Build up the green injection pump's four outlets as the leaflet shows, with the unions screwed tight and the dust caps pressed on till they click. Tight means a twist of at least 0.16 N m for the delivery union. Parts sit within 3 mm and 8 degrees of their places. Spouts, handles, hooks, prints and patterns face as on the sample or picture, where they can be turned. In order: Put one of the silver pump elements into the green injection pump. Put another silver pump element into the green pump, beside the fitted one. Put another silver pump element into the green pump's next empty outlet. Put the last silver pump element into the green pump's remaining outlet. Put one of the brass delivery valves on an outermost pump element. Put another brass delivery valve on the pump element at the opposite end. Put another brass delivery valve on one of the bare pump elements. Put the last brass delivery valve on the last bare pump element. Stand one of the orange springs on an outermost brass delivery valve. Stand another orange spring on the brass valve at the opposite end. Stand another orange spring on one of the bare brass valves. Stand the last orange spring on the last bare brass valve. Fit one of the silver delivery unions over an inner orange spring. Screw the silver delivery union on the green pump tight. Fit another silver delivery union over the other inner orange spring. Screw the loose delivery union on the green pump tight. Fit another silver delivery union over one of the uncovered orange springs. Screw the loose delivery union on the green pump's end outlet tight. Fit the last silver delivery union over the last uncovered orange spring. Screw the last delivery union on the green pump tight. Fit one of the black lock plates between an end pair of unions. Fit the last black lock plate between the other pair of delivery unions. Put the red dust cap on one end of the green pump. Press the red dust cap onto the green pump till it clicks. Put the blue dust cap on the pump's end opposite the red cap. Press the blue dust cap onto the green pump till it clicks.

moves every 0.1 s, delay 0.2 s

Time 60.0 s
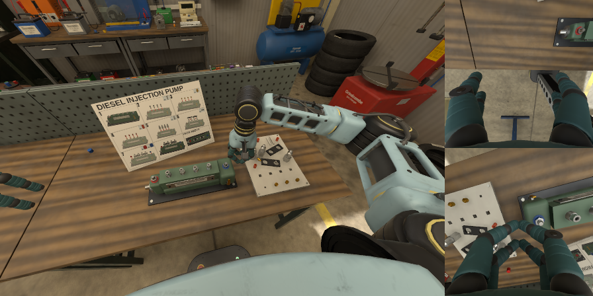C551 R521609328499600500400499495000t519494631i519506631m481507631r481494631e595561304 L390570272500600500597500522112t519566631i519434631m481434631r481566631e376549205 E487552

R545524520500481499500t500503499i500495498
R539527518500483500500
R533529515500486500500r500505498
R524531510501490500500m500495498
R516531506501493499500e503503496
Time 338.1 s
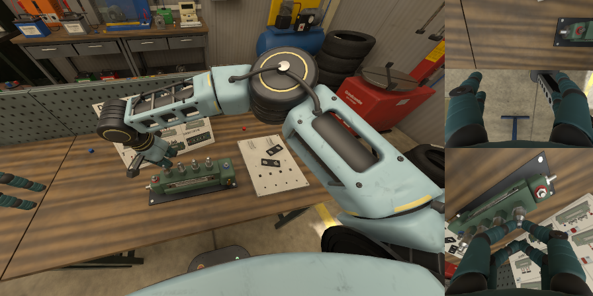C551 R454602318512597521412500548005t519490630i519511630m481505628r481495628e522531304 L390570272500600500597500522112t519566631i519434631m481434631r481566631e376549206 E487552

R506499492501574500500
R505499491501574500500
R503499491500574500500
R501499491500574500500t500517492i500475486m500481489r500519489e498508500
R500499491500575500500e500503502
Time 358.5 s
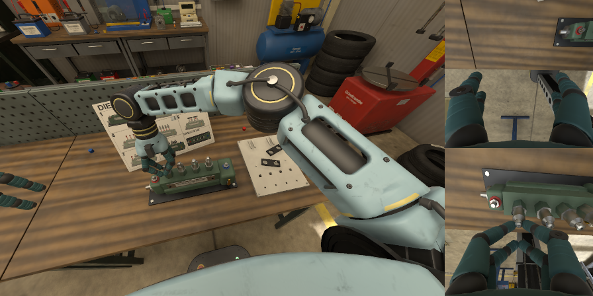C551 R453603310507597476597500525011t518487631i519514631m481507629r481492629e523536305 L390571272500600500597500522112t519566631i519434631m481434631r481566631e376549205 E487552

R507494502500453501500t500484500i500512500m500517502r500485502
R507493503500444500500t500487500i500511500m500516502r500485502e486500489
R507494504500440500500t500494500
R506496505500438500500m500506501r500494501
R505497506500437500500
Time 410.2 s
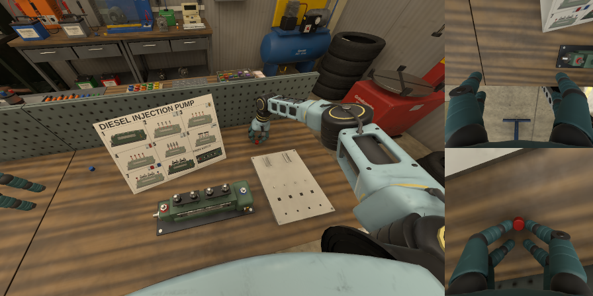C551 R546643380500600500400500504016t519484631i519516631m481513630r481487631e574560314 L390571272500600500597500522112t519566631i519434631m481434631r481566631e376550205 E487552

hold
R501498499
R501489498t500506498m500498499
R501478498
R499464497500499500500
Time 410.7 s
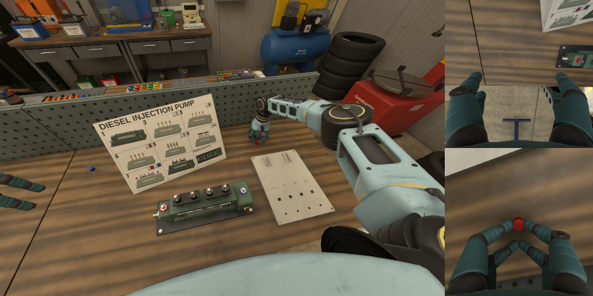C551 R546642380500600500400500504014t519484631i519515631m481507628r481493628e574559314 L390571272500600500597500522112t519566631i519434631m481434631r481566631e376550205 E487552

R497453496e512474499
R494445492500497500500e513470499
R490442489500496500500e512470497
R484443484499494500500e510472495
R478445479499492500500e508474495
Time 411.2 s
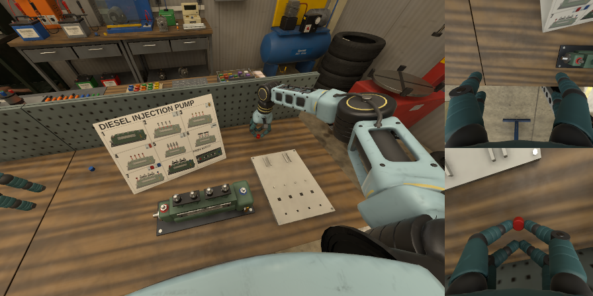C551 R544626378500600501400500502014t519484631i519515631m481507628r481493628e580549313 L390571272500600500597500522112t519566631i519434631m481434631r481566631e376550205 E487552

R471451472499490500500e506476495
R465457466499488500500e503478496
R458467460499486500500e499484498
R454476456499484500500e494486500
R450486453499482500500
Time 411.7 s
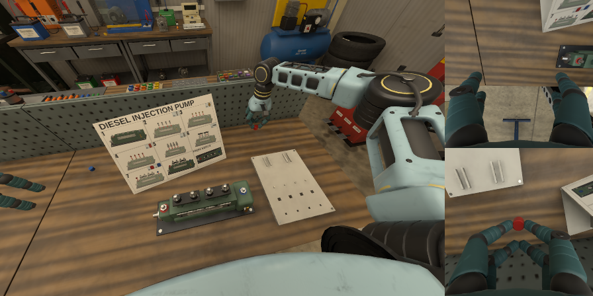C551 R533605369500600500401500490014t519484631i519515631m481507628r481493628e583539311 L390570272500600500597500522112t519566631i519434631m481434631r481566631e376550205 E487552

R448493451499482500500
R447497450499481501500
R447499450499481501500e477494506
R447500449499481501500
R447500448500481500500
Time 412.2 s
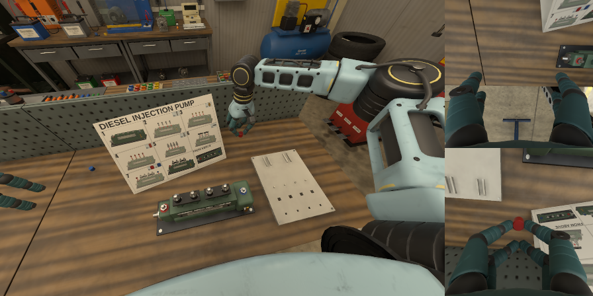C551 R512600350500600500406501465014t519484631i519515631m481507628r481493628e578535312 L390571272500600500597500522112t519566631i519434631m481434631r481566631e376550205 E487552

R447500448500482501500
R447500449499482501500
R448500449499481501500e456498504
R448500449499481501500e453496501
R449500448500481501500
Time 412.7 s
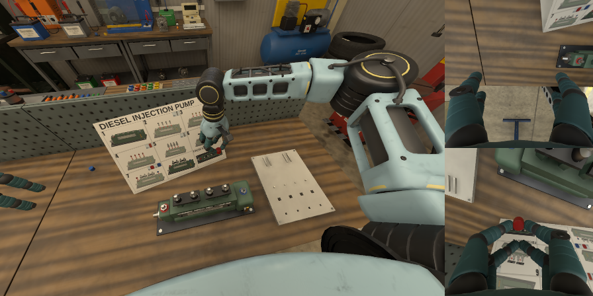C551 R490600329501600500419501442014t519484631i519515631m481507628r481493628e563534315 L390571272500600500597500522112t519566631i519434631m481434631r481566631e376549205 E487552

R449500449500482501500
R451500450500482501500
R453502452499483500500
R455504454499484500500e450503487
R458506457499485501500
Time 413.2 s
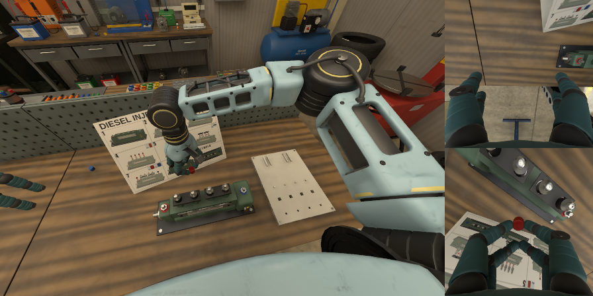C551 R469600308500600500437501422014t519484631i519515631m481507628r481493628e542534313 L390570272500600500597500522112t519566631i519434631m481434631r481566631e376549205 E487552

R462509461500486501500
R467512465500488501500
R476515474500491501500
R484518482500494501500
R492520490
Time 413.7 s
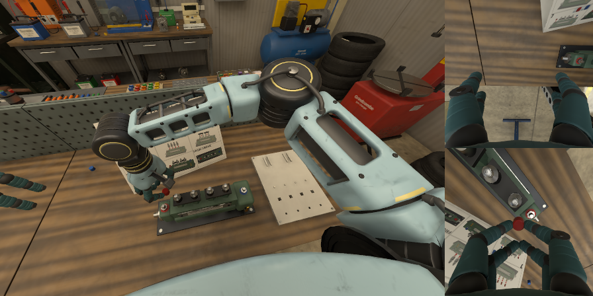C551 R452604292501600500454500411014t519484631i519515631m481507628r481493628e525537307 L390571272500600500597500522112t519566631i519434631m481434631r481566631e376549206 E487552

R497519495500498501500
R500513498
hold
hold
hold
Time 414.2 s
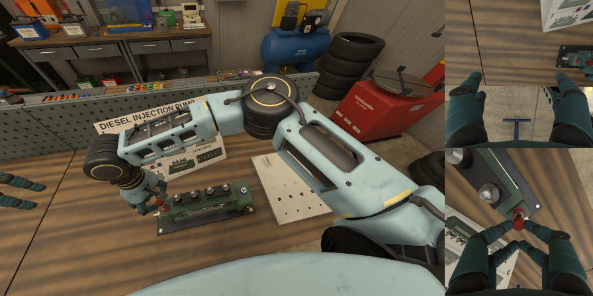C551 R449611288500600500458500409014t519484631i519515631m481507628r481493628e522541306 L390571272500600500597500522112t519566631i519434631m481434631r481566631e376549205 E487552

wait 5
R502500500
hold
hold
hold
R503505498
R503510497
R503512497
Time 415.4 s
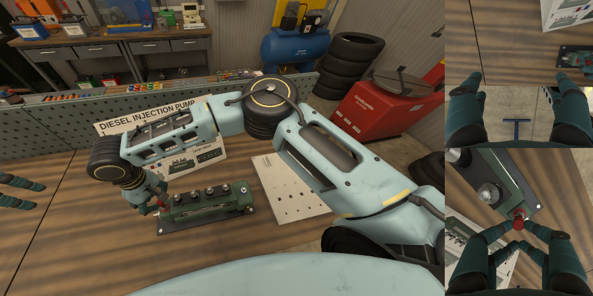C551 R449611289500600500458500409014t519484631i519515631m481507628r481493628e522541306 L390571272500600500597500522112t519566631i519434631m481434631r481566631e376549205 E487552

R502510498
R502508499
R502507499
R502506499
R501506499t500507497i500490497
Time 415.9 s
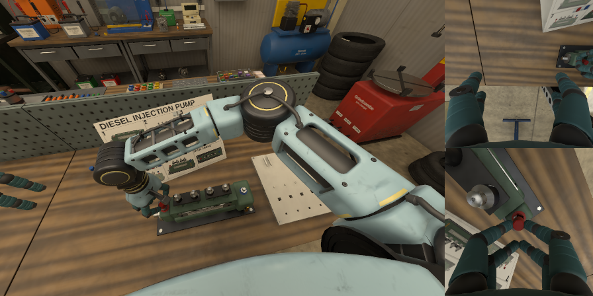C551 R449616288500600500458500409014t519484631i519515631m481507628r481493628e522543306 L390571272500600500597500522112t519566631i519434631m481434631r481566631e376549205 E487552

R501504500
hold
hold
hold
Rt500503500i500495499m500499500r500501500
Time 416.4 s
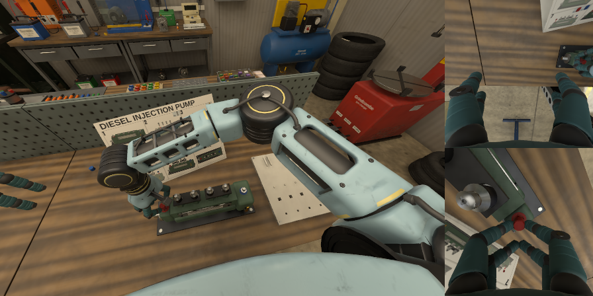C551 R449618288500600500458500409014t519485630i519516631m481507628r481493628e522544306 L390571272500600500597500522112t519566631i519434631m481434631r481566631e376549205 E487552

R501499499t500499500i500499500m500499500r500499500
Rt500498500i500502500m500502500r500498500
R501498499t500496500i500504500m500504500r500496500
R501494500i500504500m500505500r500496500e500494499
R501490500m500505501r500495501
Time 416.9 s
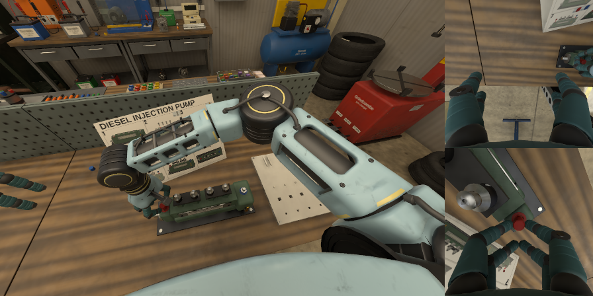C551 R449618288500600500458500409019t519483630i519518632m481508628r481491628e522544306 L390571272500600500597500522112t519566631i519434631m481434631r481566631e376549205 E487552

R501488500m500507501r500493501
R501489499t500504500i500493499m500501502r500499502
R501491499i500493499m500500502r500500502
Rr500501502
Rt500504500i500494500m500497501r500503501
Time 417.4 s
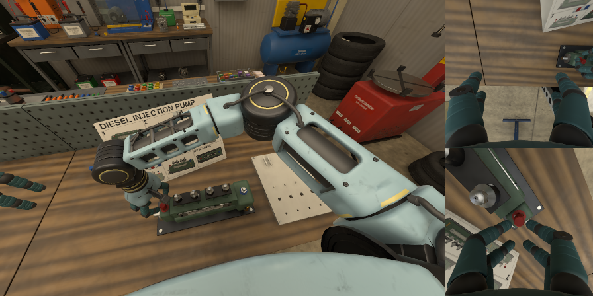C551 R449614288500600500458500409016t519484631i519516631m481514630r481486630e522541306 L390570272500600500597500522112t519566631i519434631m481434631r481566631e376549206 E487552

Rt500504500i500495500m500496500r500504500
R501501499t500504500i500495500m500495500r500505500
Rt500504500i500495500m500495500r500505500
R502502499t500504500i500495500m500496500r500504500
Rt500504500i500495500m500495500r500505500
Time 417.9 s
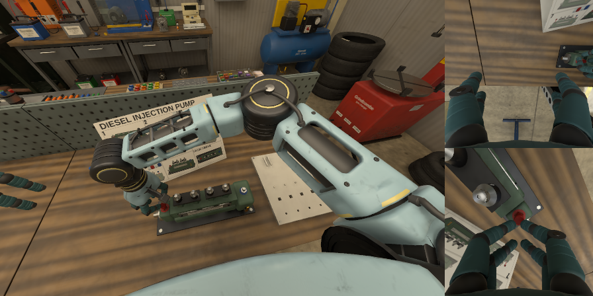C551 R449613288500600500458500409004t519489631i519509631m481509631r481491631e522541306 L390570272500600500597500522112t519566631i519434631m481434631r481566631e376549205 E487552

R502501500t500504500
R501502500t500504500
R501504499t500503498i500494497m500494497r500506497
R501506499t500503498i500493497m500493497r500507497
R501508499i500493497m500493497r500507497
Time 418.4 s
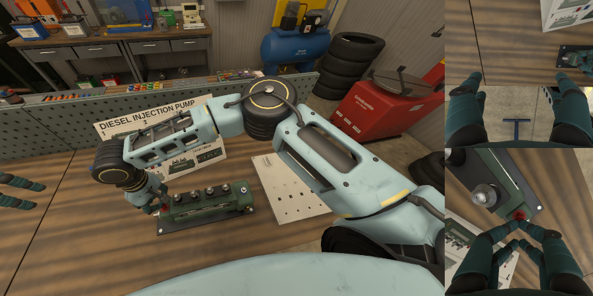C551 R449614288500600500458500409000t519493631i519506632m481507632r481493632e522542306 L390570272500600500597500522112t519566631i519434631m481434631r481566631e376549206 E487552

R502510500t500504499
R502511500t500506499i500490497m500490496r500510496
R502512501t500506498
R502513500
hold
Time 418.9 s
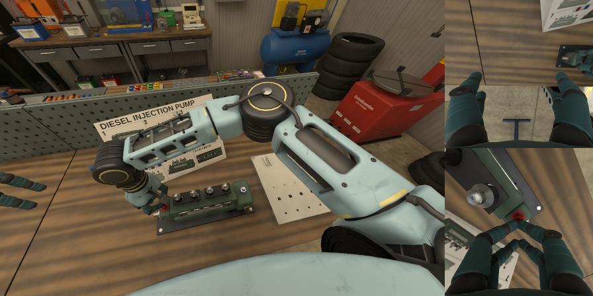C551 R449615289501600499458500409000t519492631i519505631m481506631r481494631e521542306 L390571273500600500597500522112t519566631i519434631m481434631r481566631e376549206 E487552

hold
R502508501
R502504501
R502500501
R502497501i500491497
R502496501t500501499i500497498m500496497r500504497
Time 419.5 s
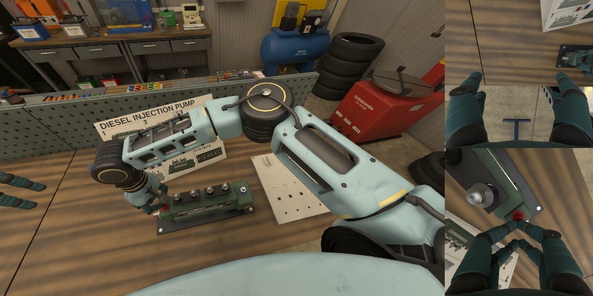C551 R449615289501600499458500409000t519492631i519504631m481506632r481494632e521542306 L390571273500600500597500522112t519566631i519434631m481434631r481566631e376549206 E487552

R502496500t500493500i500508499m500507499r500493499
R502496498t500487501i500516500m500514500r500486500
Ri500516500m500514500r500486500
Rt500492500
R501500499i500505500
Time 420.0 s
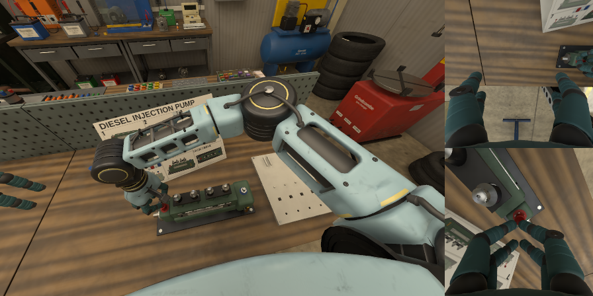C551 R449614288500600500458500409013t519484631i519513631m481514631r481486631e522542306 L390570272500600500597500522112t519566631i519434631m481434631r481566631e376549205 E487552

R501501500
hold
R501501499
R502502499
R502506499
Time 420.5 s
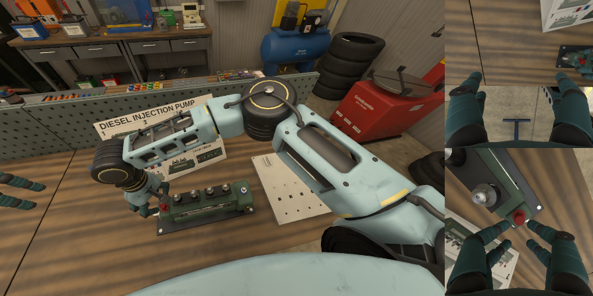C551 R449614288500600500458500409026t519479631i519521631m481521631r481479631e522542306 L390570272500600500597500522112t519566631i519434631m481434631r481566631e376549205 E487552

R502510499
R501510499
R501508499t500504500i500495500m500495500r500505500
R501505499
R501503499t500504500i500495500m500495500r500505500
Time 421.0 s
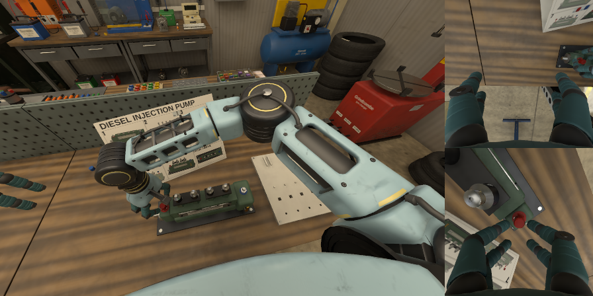C551 R449617288500600500458500409026t519479631i519521631m481521631r481479631e522544306 L390570272500600500597500522112t519566631i519434631m481434631r481566631e376549206 E487552

Rt500501500i500499500m500499500r500501500
Rt500501500i500497499m500497499r500503499
Rm500498499r500502499
Rt500502500i500496499m500497499r500503499
R502499500
R502497500
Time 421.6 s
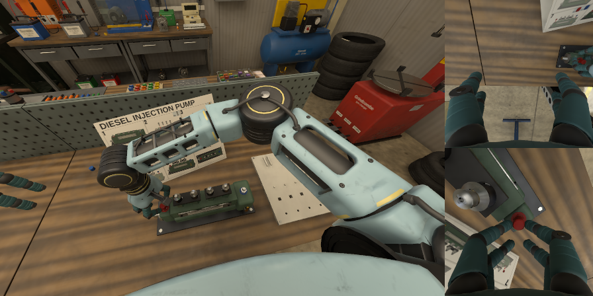C551 R449618288500600500458500409016t519483631i519516631m481514630r481486630e521544306 L390570272500600500597500522112t519566631i519434631m481434631r481566631e376549206 E487552

R502496500e499495499
R501496500
hold
R501498499
hold
R502499499
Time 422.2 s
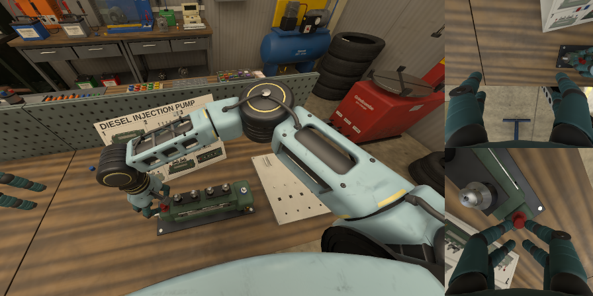C551 R449617288500600500458500409016t519484631i519516631m481513630r481487630e521543306 L390571272500600500597500522112t519566631i519434631m481434631r481566631e376549206 E487552

Rt500502499i500495499m500499500r500501500
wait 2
Rt500501500i500498499 L499503504t500488500i500512500m500512500r500488500
R502498500t500499500i500500499m500501500r500499500 L496508509
Rt500497500i500502500m500503500r500497500 L492515515501499500500t500489500i500511500m500511500r500489500
Rt500495500i500504500m500505500r500495500 L489519520t500489499i500510499m500510499r500490499
R501499499i500504500m500505500r500495500 L486523524501498501500t500489500i500511500m500511500r500489500
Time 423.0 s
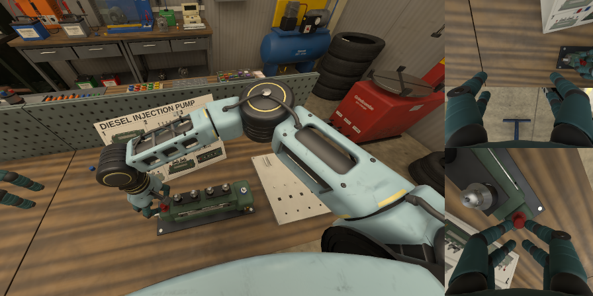C551 R449617289500600500458500409018t519484631i519517631m481513630r481487630e522543306 L388573275500600500597500523093t519554631i519445631m481445631r481555631e376549207 E487552

R501498499 L484526528501498501500t500489500i500511500m500511500r500489500
R501490499m500503501r500497501 L482529531502498501500t500488500i500512500m500512500r500488500
R502480499m500503501r500497501 L481531533502498501500t500488500i500511500m500511500r500489500
R504467500 L480532534502498501500t500488500i500511500m500511500r500489500
R508457501 L480532534502498501500t500488500i500512500m500512500r500488500
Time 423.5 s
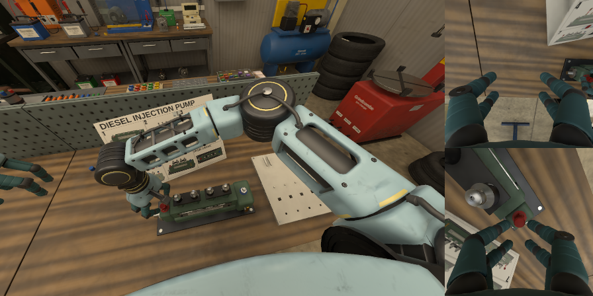C551 R449614288500600500458500409026t519479631i519521631m481519631r481481631e522541306 L381584287500600501597500525060t519537631i519460631m481460631r481540631e375547212 E487552

R515451503e516476504 L480532535503498501500t500489500i500512500m500512500r500488500
R524449505m500501500r500499500e523473506 L480532535503498501500t500495500i500511500m500511500r500489500
R534454507 L480532535503497502500t500496500i500506500m500506500r500494500
R544460510 L481532534t500497499i500504499m500504499r500496499
R553469513 L481532534502498501500t500491498i500511497m500511497r500489497
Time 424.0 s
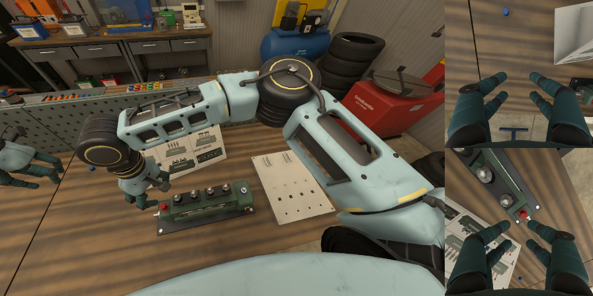C551 R456595290500600500458500409026t519479631i519521631m481521631r481479631e531532308 L372598302500600503596499528032t519524631i519475631m481475631r481525631e375546224 E487552

R559476514 L481531533502498501500t500499500i500502500m500502500r500498500
R564485515e561493509 L482531533502498501500t500502501e506501535
R567491516e565496505 L482531531503498502500i500496501m500496501r500504501
R568496516e567500501 L483531530503498502500
R569499516e568504496 L484531527t500501500
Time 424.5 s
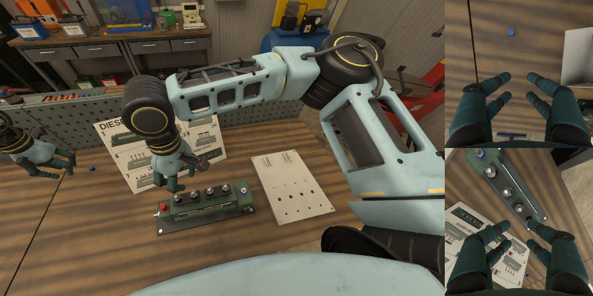C551 R479586296499600500458500409026t519479631i519521631m481521631r481479631e554527313 L364611315499600504595499531027t519522631i519479631m481479631r481521631e377547238 E487552

R569500516 L486531525502498501500
R570500516 L487531523
R570500516 L489531520502498501500
R570501516 L491530517
R569501516e562515467 L493527513
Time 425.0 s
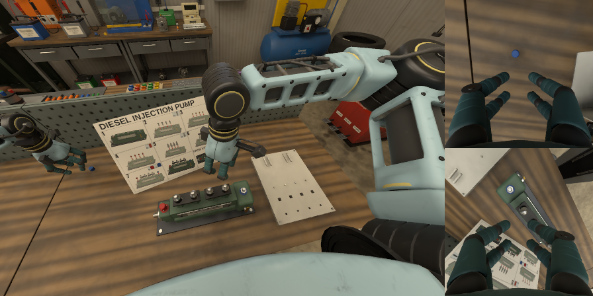C551 R507585304499600500458500409026t519479631i519521631m481521631r481479631e584531309 L357625326499600505594500533029t519523631i519477631m481477631r481523631e381552251 E487552

R569501516e560516461 L495524509
R569500517e554517457 L498520505
R569500517e549519454 L500516502
R569501516 L501510500
R568501515
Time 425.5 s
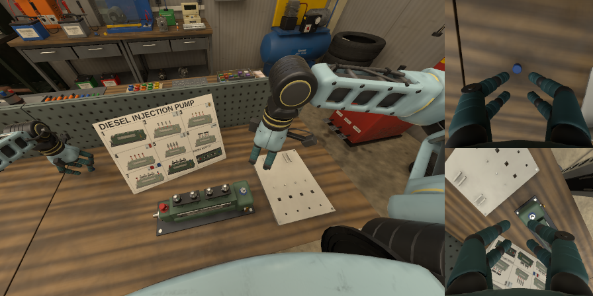C551 R534585311499600500458500409026t519479631i519521631m481521631r481479631e609538292 L355635330498600506594500534029t519523631i519477631m481477631r481523631e386558259 E487552

R566502515
R564502515 L500500499
R560504514
R556505513
R550507512
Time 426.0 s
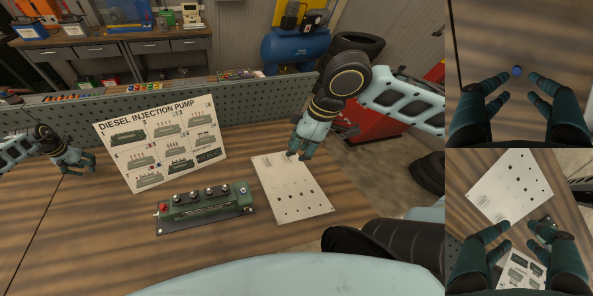C551 R561586318499600500458499409026t519479631i519521631m481521631r481479631e621546273 L355636330498600506594500534029t519523631i519477631m481477631r481523631e386559260 E487552

R543508510
R532510507
R521511504
R512508502
R505505500
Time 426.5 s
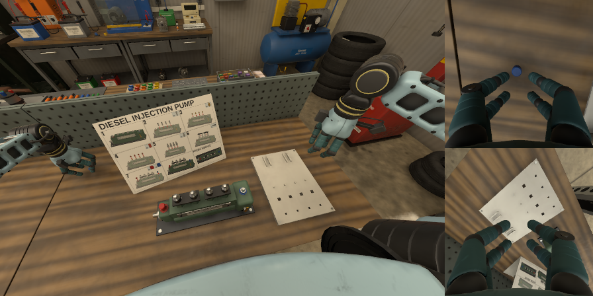C551 R577589322500600500458499409026t519479631i519521631m481521631r481479631e624549264 L354636330498600507594500534029t519523631i519477631m481477631r481523631e386559260 E487552

hold
hold
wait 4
R499499499
hold
hold
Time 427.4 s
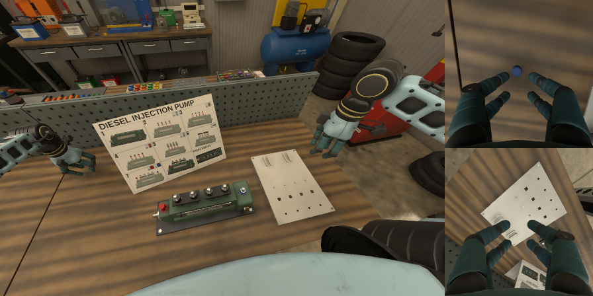C551 R578590323500600500458500409026t519479631i519521631m481521631r481479631e625549263 L355636330498600507594500534029t519523631i519477631m481477631r481523631e386559260 E487552

hold
L499506498
L497513498
L497516498
L499515498t500495500i500505500m500505500r500495500
L500511498
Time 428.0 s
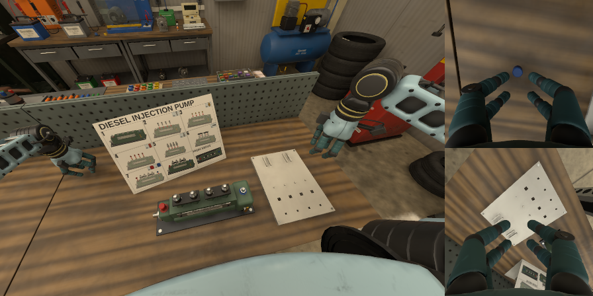C551 R578590323500600500458500409026t519479631i519521631m481521631r481479631e624549264 L354639330498600506594500534029t519523631i519477631m481477631r481523631e388561261 E487552

L501507499t500495500i500505500m500505500r500495500
Lt500495500i500505500m500505500r500495500
Lt500495500i500505500m500505500r500495500
Lt500498499i500502499m500502499r500498499
Lt500496498i500507498m500506498r500494498
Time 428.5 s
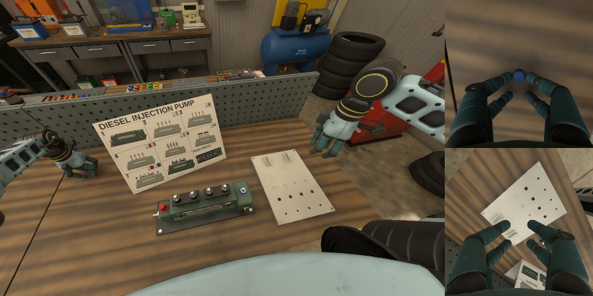C551 R578590323500600500458500409026t519479631i519521631m481521631r481479631e624549264 L354643330498600506594500534017t519516631i519483631m481483631r481517631e389563262 E487552

Lt500494497i500510496m500508497r500492497
hold
L500499498t500494498i500510496m500505498r500495498
L500498498
L501489498
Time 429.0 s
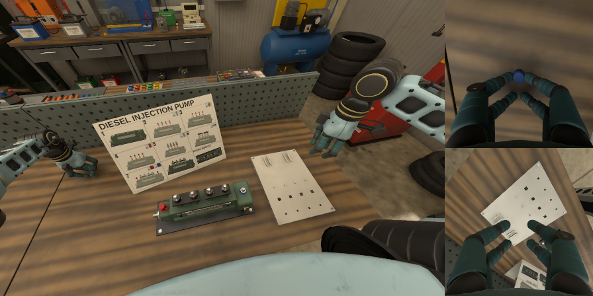C551 R578590323500600500458500409026t519479631i519521631m481521631r481479631e624549264 L354643330498600506594500534014t519515630i519484631m481492628r481508628e389563262 E487552

L502479497
L507467494500499500500
L512459488
L521456481500498500500
L529456474500497500500
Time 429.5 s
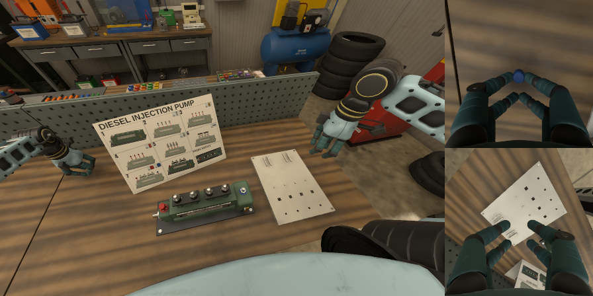C551 R578590323500600500458500409026t519479631i519521631m481521631r481479631e625549263 L355636329497600507594500535014t519515630i519484631m481493628r481507628e384557256 E487552

L537460468500497500500
L543463463500496499500
L547466460499496499500
R500500499 L549467458499495499500
L550468457499495499500
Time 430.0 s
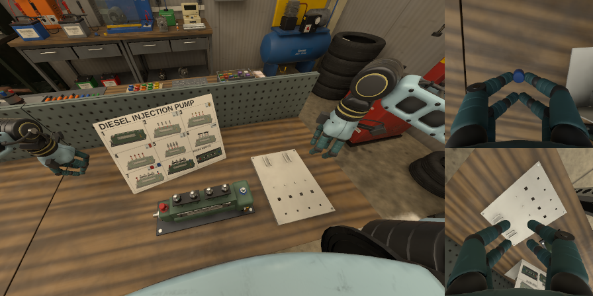C551 R578590323500600500458500409026t519479631i519521631m481521631r481479631e624549264 L368619318496600507592501538014t519515630i519484631m481493628r481507628e376549237 E487552

L551468457499495499500
L552468457499495499500
L553469459499495499500
L555471463499494499500
L558473467499494499500
